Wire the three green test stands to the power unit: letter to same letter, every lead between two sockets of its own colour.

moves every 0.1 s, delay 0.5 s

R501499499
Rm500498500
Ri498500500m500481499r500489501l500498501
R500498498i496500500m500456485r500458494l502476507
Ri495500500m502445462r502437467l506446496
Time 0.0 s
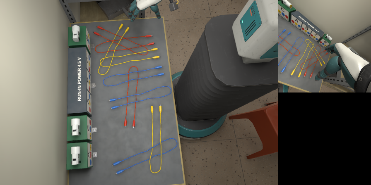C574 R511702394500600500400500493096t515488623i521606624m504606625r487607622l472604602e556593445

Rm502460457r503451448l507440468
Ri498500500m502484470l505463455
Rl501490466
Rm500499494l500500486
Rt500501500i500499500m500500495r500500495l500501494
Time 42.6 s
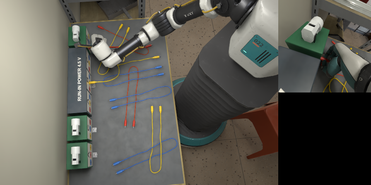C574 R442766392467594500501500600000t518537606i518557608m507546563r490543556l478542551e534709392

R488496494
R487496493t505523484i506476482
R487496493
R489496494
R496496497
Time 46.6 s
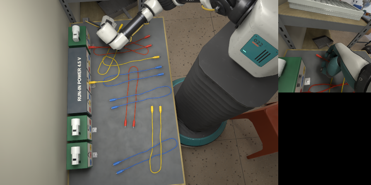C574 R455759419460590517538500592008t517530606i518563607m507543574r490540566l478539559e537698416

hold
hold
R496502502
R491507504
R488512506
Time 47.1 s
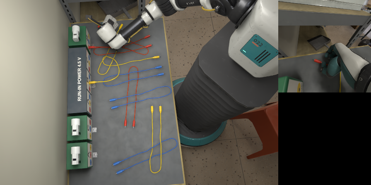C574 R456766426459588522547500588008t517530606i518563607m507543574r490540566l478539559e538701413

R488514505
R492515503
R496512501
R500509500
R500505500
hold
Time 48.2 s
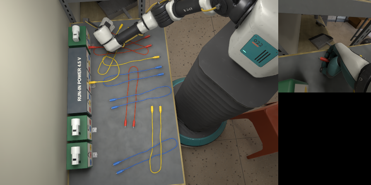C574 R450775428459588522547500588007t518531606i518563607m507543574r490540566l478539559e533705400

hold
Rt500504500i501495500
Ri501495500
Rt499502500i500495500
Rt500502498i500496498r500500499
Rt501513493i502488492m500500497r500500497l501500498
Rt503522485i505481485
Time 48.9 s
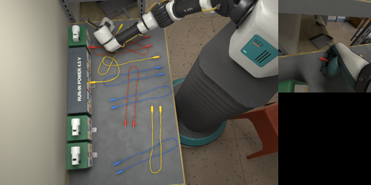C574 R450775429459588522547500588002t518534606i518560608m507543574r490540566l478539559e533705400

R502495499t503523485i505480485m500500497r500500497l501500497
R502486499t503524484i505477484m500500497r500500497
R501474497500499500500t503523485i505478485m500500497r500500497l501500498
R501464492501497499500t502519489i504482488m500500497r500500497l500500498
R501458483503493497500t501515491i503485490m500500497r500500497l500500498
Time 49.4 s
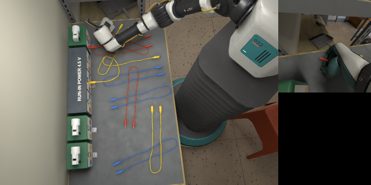C574 R450776429459588522547500588000t518535605i519557607m507543572r490540564l479539558e533705400

R501456472505489495500t502515491m500500497l500500498
R500463463507485493500t502518489i503483488m500500497r500501497l500501498
R500478458509484493500t503520487i504481486m500500497
R500490459509484494500t503522485i504479484m500501498l500501499
R501495463508486495500t504525482i505477481r499501499l500501499
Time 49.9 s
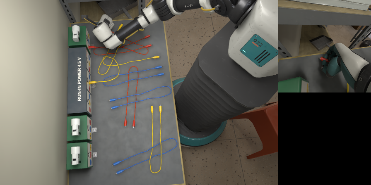C574 R450766427459588522545499589000t518536606i519556608m507543568r490540560l479539554e534702407

R501495471506489496500i506477482m500501499
R501496478505492497500r500502499l500501499
R500497486503495499500t503521486i505480485m500501499l500501499
R500498493t503517489i504484488m500501498r500501498l500501499
Rt502513493i503487492r499501498l500501499
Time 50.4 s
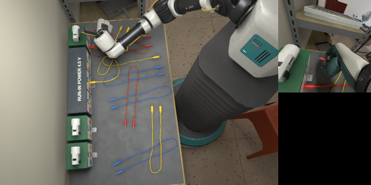C574 R450753407463590524518482597000t518536606i519556608m507544563r490541557l478541552e537706403

Rt501511494i502489493r499501499
Rt501511494m500500501r500501500
hold
hold
B501501500
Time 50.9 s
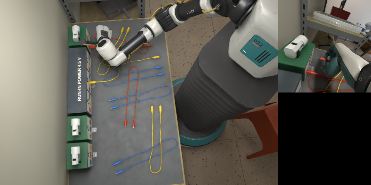C574 R450752401463590525510477597000t518536606i519556608m507546561r490543555l478542550e538709398

B506507500
Rt502512493r500500501l501499501 B514517500
R501498496 B524528500
B532536500
B538543500
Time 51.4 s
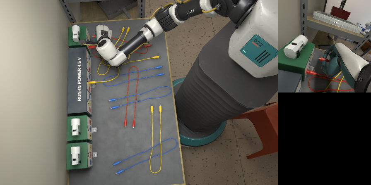C574 R450753401463590525510477597001t518535606i521556608m507546562r490544555l478543550e538709398

R500499497501500499500 B541548500
B542549500
B540547501
R500499503 B537543501
B532536500
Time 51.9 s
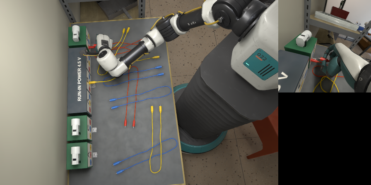C574 R451752381463590525510477597001t518535606i521556608m507546562r490543556l478542551e539710378

B525528500
B516518500
hold
hold
hold
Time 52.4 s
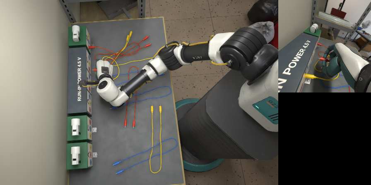C574 R452752352464590525509476597001t518535606i521556608m507546562r490543556l478542551e540709352

hold
Rt503512493m500499501
hold
hold
hold
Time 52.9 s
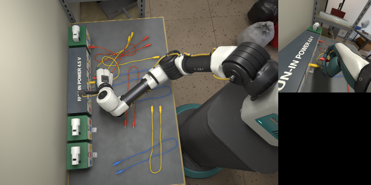C574 R453753344464590525509477597001t518535606i521556608m507546562r490543556l478542551e541709341

hold
hold
hold
hold
R501502493501498500500
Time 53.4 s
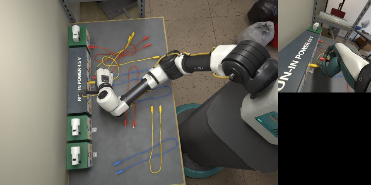C574 R453753344464590525509476597000t519535606i521556608m507545563r490543556l478542551e541709341

R502506487503495499500
R502511479505492498500
R501514475506491498500
R497519479504493499500
R494522488502496500500
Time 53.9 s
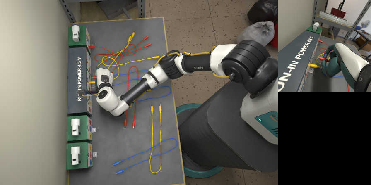C574 R453753343464590525509476597000t519535606i521556608m507545563r490543556l478542551e541710340

R493519496
R495513498
R498505499500500500500
hold
hold
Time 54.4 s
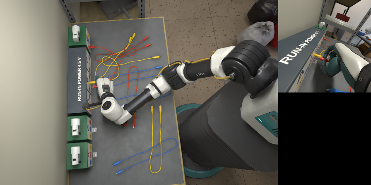C574 R452761335463589527497469595000t519535606i521556608m507545563r490543556l478542551e543715329

hold
R498498501500500499500
R496498501500500498500t502512494i500488492
R495498500
R495498499
R495498499
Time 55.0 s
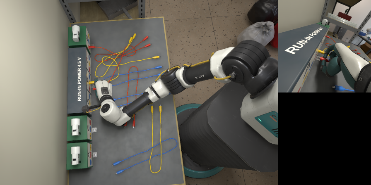C574 R450765334463589527496469595000t520535606i521556608m507545563r490543556l478542551e542715326

R496498499
R495498498t503515492i499485489
R494497497t504518490i500483487
Rt505520487i501482486
Rt506522486i504481486
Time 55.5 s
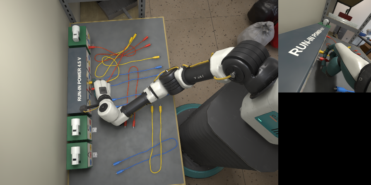C574 R448766334465590527496469595001t519535606i523556608m507545563r490543556l478542551e540714324

R498498498t506524484i505479484
Rt505525483
Ri505478483
hold
R497497498
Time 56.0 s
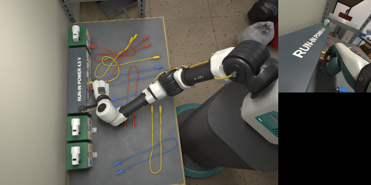C574 R447766334465590527496469595000t519536606i519556607m507545563r490543556l478542551e539714323

R494496497
R492496496
R491496495
R490497494
R488497493
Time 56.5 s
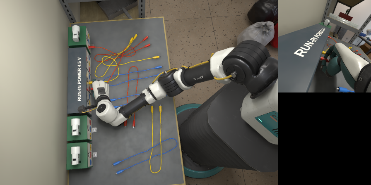C574 R447766334465590527496469595000t519536606i519556608m507545563r490543556l478542551e539714323

R488497493
R488497492t503523484i506477482
R488497492
hold
R496497496
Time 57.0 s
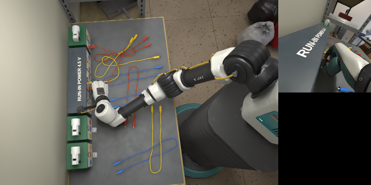C574 R445766334465590528496469595000t519537605i518557608m507545563r490543556l478542551e536713320

R503497500
R505497500
hold
hold
R502497498
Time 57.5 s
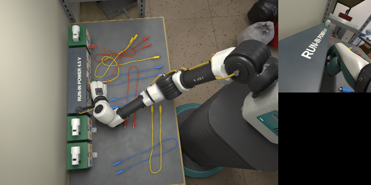C574 R444766333465590528497469595000t515538605i518558608m507545563r490543556l478542551e535712319

hold
Rt502514491i503485491
R503497499t500501499i500498499
Rt500498500i500502500
R504498499t500496500i499504499
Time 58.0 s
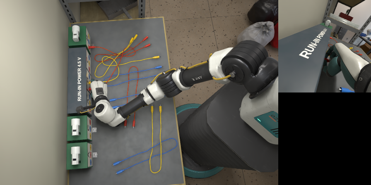C574 R445766334465590527496469595000t517538605i518557608m507545563r490543556l478542551e537713322

R504498499t500494501i499506499m500499502r500499502l500499501
R504496499t500494501m500499506r500498503l500498504
R506492499t500497500i500502500m500498507r500498507l500499503
R510487499m500499507r500500504l501499505
R517483498m500500505r500499503
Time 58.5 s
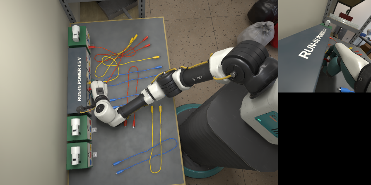C574 R445765334465590527496469595001t517536606i518559609m507545563r490543556l478542551e538713322

R525480496498499501500m500501504r500500502l500500503
R534481494494496502500l500500502
R540482491490493503500r500500502l500500502
R543487489487492504500r500500502
R544495487485491504500
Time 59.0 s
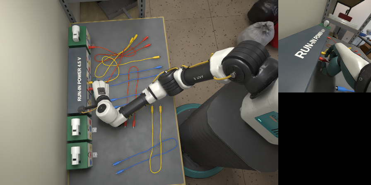C574 R448762333465590527496470595008t517530606i518564608m507543571r490542562l479540556e541714326

R541505487485491504500r500499501
R535516487486493503500r500499501
R523523490489495502500
R509525493494497501500
R499520496
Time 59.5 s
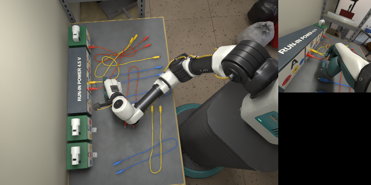C574 R466755328458590511488483598009t517530606i518564608m507543574r490541565l478540559e557714346

R497511497
hold
hold
hold
R494503498
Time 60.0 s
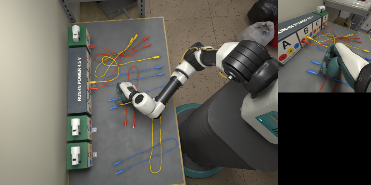C574 R478764323454588490479500598009t517530606i518564608m507543574r490540566l478540559e568715350

R488508497
R484512495
R485514495
R489515496
R494514498
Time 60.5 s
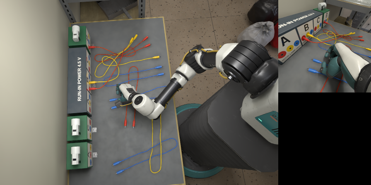C574 R477766323454588490479500598009t517530606i518564608m507543574r490540566l478540559e569715349

R497510498
R500508499t500500501
R500507499500500500500
Rt499499501
hold
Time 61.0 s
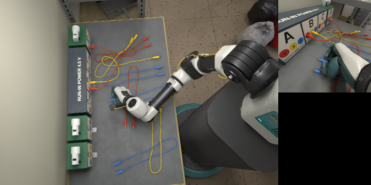C574 R470773321454588490479500598008t518531606i518564608m507543574r490540566l478540559e564718343

hold
Rt499504501i500496501
Rt500504501
Ri500495500
Rt500502500i501495500
